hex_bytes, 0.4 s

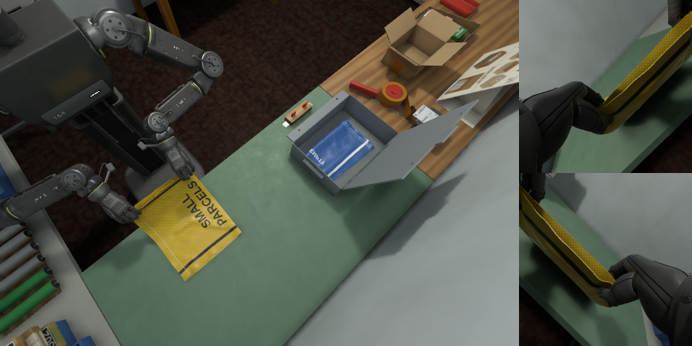R -423 826 168, 23 96 -18, 75 -29 -59, 0, tips 14 37 102, 18 49 105, 3 47 104, -10 44 102, -23 46 92. L -274 827 299, 15 96 -25, -51 29 81, 0, tips 13 -37 102, 17 -49 105, 4 -48 104, -10 -44 102, -24 -46 92. Base. Camera 951, 0 94 35, 100 1 0

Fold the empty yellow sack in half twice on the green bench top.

7E485F678A6E7EC80CFE58008008008008008008008008008008008008008008007D27AA67659F7D67ECFEC800800800800800800800800800800800800800800800800800800
